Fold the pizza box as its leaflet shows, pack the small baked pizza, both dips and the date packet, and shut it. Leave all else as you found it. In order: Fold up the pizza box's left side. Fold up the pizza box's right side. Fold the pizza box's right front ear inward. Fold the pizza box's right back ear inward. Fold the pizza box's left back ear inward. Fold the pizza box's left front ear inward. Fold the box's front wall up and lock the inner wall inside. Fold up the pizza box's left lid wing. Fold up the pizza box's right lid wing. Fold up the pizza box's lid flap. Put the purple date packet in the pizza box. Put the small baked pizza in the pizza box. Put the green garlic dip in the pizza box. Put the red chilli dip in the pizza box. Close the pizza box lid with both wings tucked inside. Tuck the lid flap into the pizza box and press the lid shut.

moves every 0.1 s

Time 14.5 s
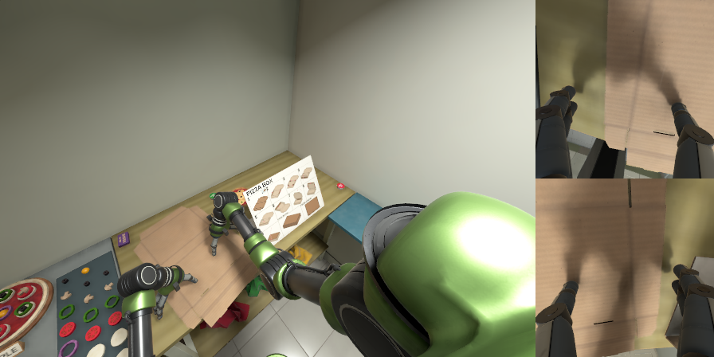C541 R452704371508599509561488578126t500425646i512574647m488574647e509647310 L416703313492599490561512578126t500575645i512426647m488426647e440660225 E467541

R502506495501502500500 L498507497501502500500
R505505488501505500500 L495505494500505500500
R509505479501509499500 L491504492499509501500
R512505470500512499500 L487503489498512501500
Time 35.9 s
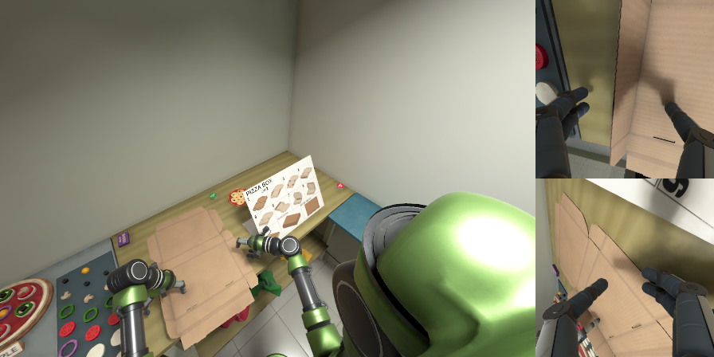C541 R475696357442578525576562482046t500468645i512531646m488531647e543661256 L406701310481597487581523554103t500564645i512444647m488444647e437659230 E467541

L514458488500500501500t500486501i500512500
L525465482507496496500t500488500i500512500m500511500
L534481477513492491500t500488500i500512500m500511500
L539495474518488487500t500489500i500512500m500511500
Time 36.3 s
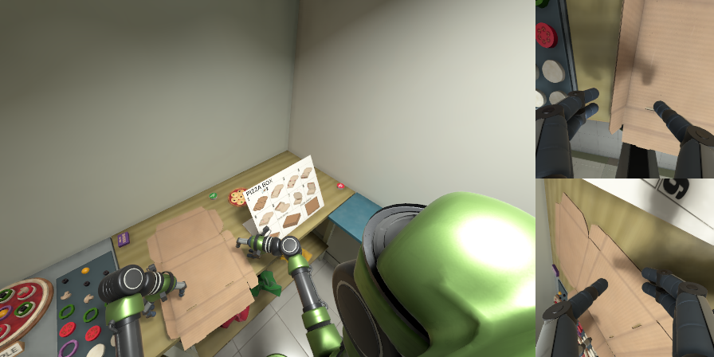C541 R475696356442578525576562482046t500468645i512531646m488531647e543661256 L414691304486599495579514560072t500547646i512459647m488458647e440661224 E467541

L541500475521487485500t500488500i500512500m500512500
L542501475522487484500t500488500i500505500m500505500
L542502476522487484500t500494500i500505500m500505500
L542502475521487484500t500495500m500504500
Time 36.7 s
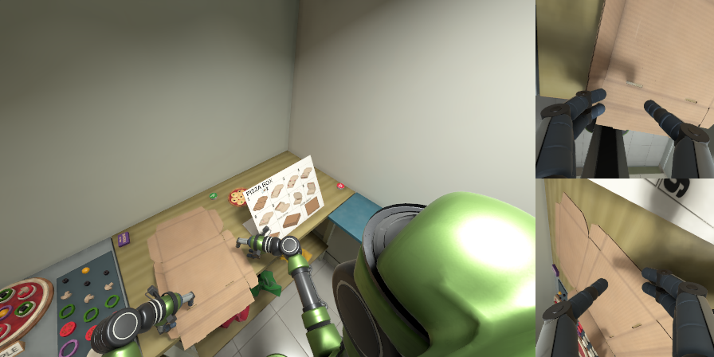C541 R475696357442578525576562482046t500468645i512531646m488531647e543661256 L429691297504598520568483571052t500536646i512467647m488466647e450662201 E467541

L543502476521487484500m500503500
L543502475522487485500t500491498i500507499m500507499
L543502475522486485500t500497499i500502499m500503499
L542503475522486485500t500499500i500499500m500500499
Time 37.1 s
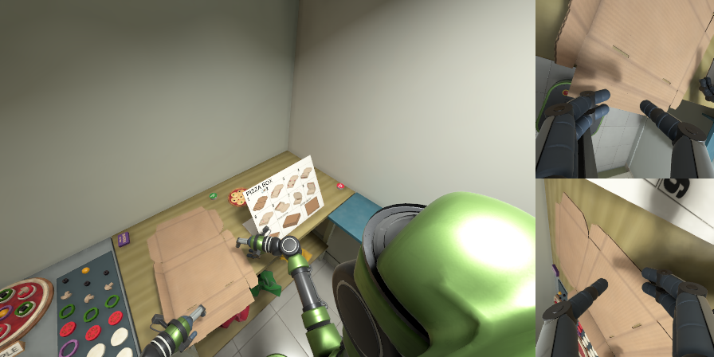C541 R475696357442578525576562482046t500468645i512531646m488531647e543661256 L444692290516588545551454572042t500530645i512472646m488471646e462655177 E467541

L540504476520487485500t500502501m500498500
L528514479514490489500t500502501
R500500500 L516521484
L506519491
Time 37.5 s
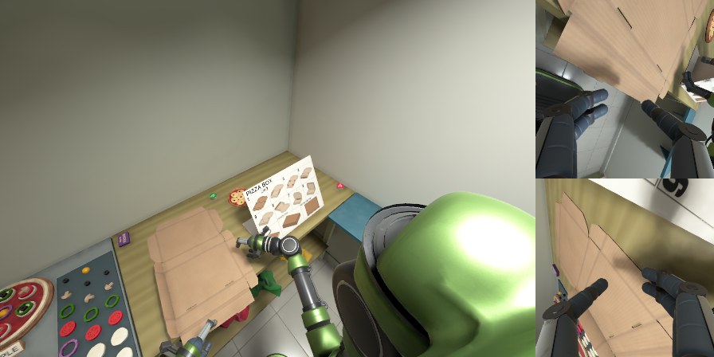C541 R475696357442578525576562482046t500468645i512531646m488531647e542661257 L454696284520578560537438569046t500532646i512469646m488469646e465646160 E467541

hold
hold
L501501500
hold
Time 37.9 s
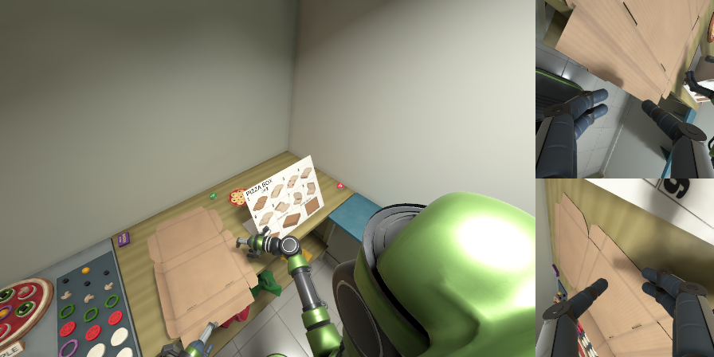C541 R475696357442578525576562482046t500468645i512531646m488531647e543661257 L454698283520577560537437569046t500532646i512469646m488469646e465645158 E467541

hold
hold
R504501503 L505514502500499500500
R508502507500499501500 L508527505
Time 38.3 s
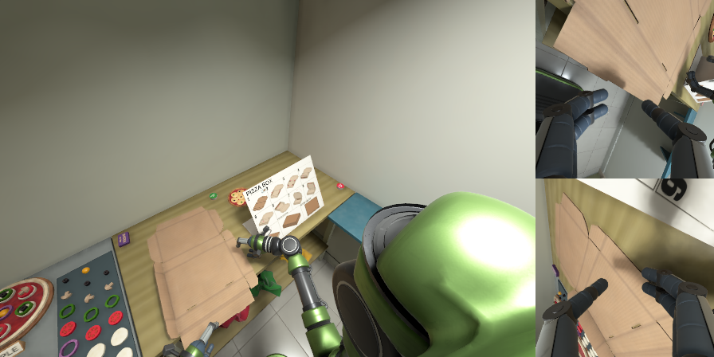C541 R475696358442578525576563482046t500468645i512531646m488531647e542661257 L455700283520577560537437569046t500532646i512469646m488469646e464646159 E467541

R508504507 L505531509
R505507505500499500500 L497524514
R501509501 L490513518
R499508499 L487504520
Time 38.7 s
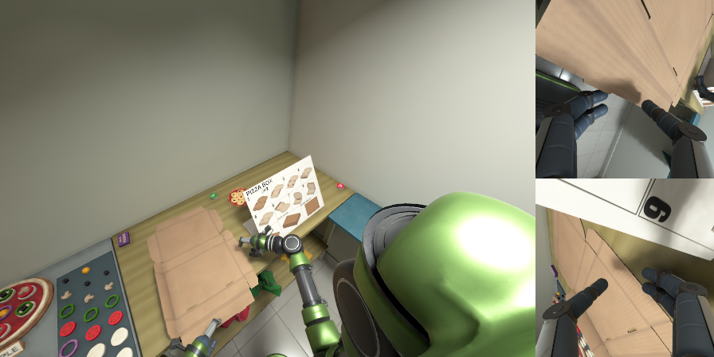C541 R477699359442577524576563483046t500468645i512531646m488531647e542662258 L454708288519577560536437569046t500532646i512469646m488469646e460649163 E467541

R499507498 L490493515
R500505499 L495484507
R500503499 L498474502
L499468500
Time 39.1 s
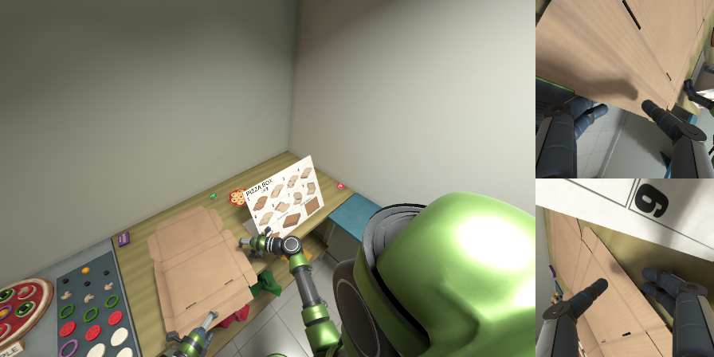C541 R477701359442577524576563483046t500468645i512531646m488531647e542662258 L452702291519578560536437569046t500532646i512469646m488469646e461651166 E467541

L500468501
R499500498 L499472501
R494500495 L499482501
R488500492 Li500501500
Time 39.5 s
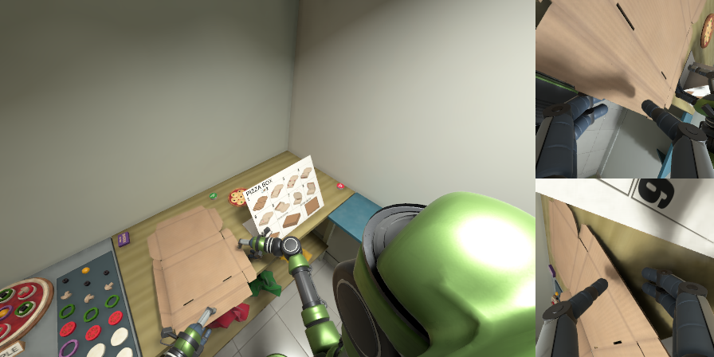C541 R475701358442577524576563483046t500468645i512531646m488531647e542662258 L451694292519578560536437569046t500532646i512469647m488469646e461650165 E467541

R484500489
R484500488 L501502499
R488500491 L501514498
L503527497
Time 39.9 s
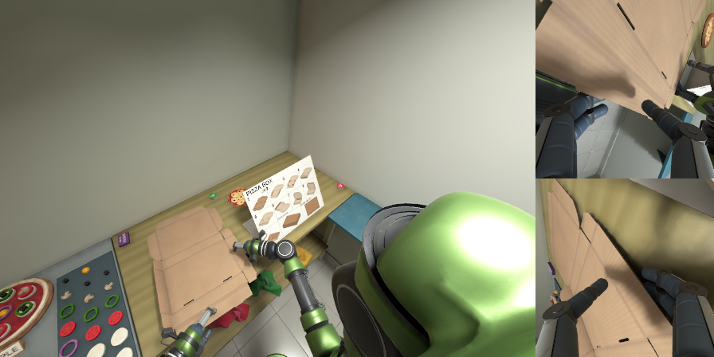C541 R471701355442578524576563483046t500468645i512531646m488531647e543661257 L452696292519578560536437569046t500532646i512469647m488469646e461650165 E467541

L505532493
L507529489t500504500i500496500m500495500
Rm500499500 L512515481t500512500i500487500m500487500
L515498476t500520500i500479500m500479500
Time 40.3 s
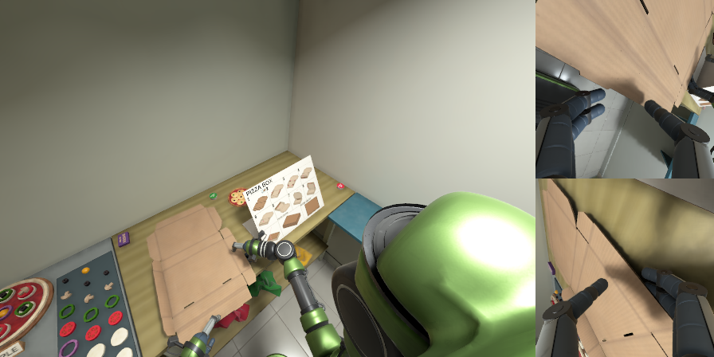C541 R470701355442577524576563483046t500468645i512531646m488532647e543661256 L454704287519578560536437569060t500539646i512462647m488462647e460649163 E467541

L511474483t500523500i500477500m500477500
L501458496499501501500
L482463514493506506500
L463478525485511511500
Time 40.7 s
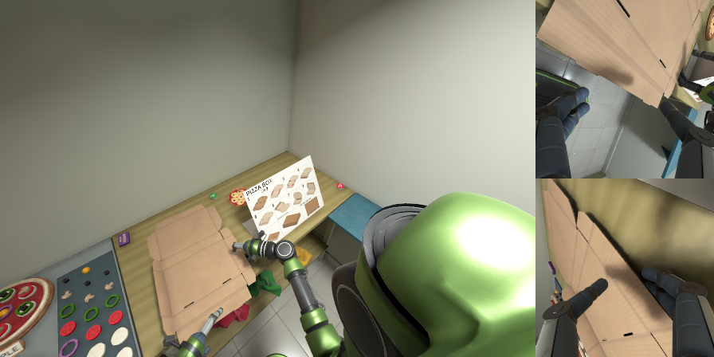C541 R470701355442577524576563483046t500468645i512531646m488531647e543661257 L453693288519580557542441569099t500559646i512443647m488443647e461647160 E467541

L449493531478514515500
L442499532475515517500i500499500
L441500532475516517500
R500499499 L442498532475516517500
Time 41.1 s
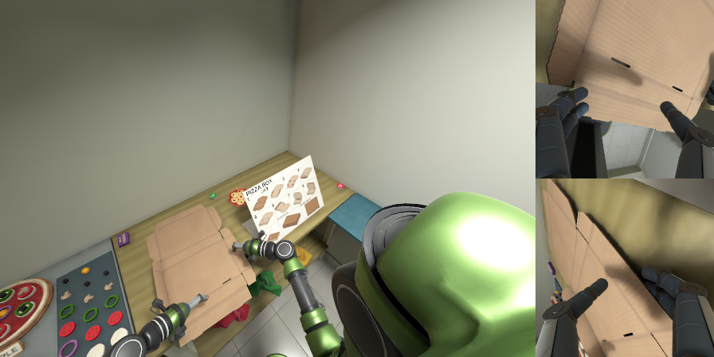C541 R470701355442577524576563483046t500468645i512531646m488531647e543661256 L434693298510595530563471572100t500559646i512442647m488442646e456659188 E467541

L443498531475516517500
L444497532475517517500
L445498532475517517500
L449499532477516516500
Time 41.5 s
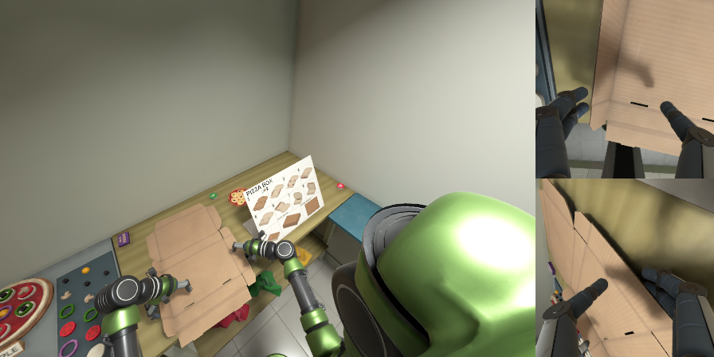C541 R470701354442577524576563483046t500468645i512531646m488531647e544661256 L414693308493600500579505561100t500559646i512442647m488442646e442662219 E467541

L465511525482511514500
L484524518488506511500
L497534509494502507500
Rm500499499 L502534504498501505500
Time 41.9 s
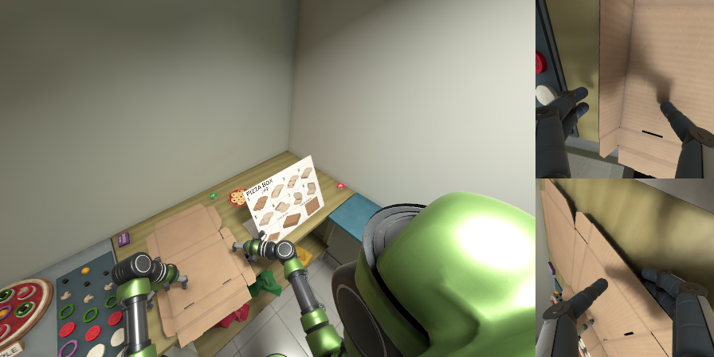C541 R470701354442577524576563483046t500468645i512531646m488531647e544661256 L408701314481597487581523553100t500559646i512442647m488442646e436658233 E467541

L502525500
hold
Rm500496499 Lt500503500
Rm500495499 L499513498497499502500
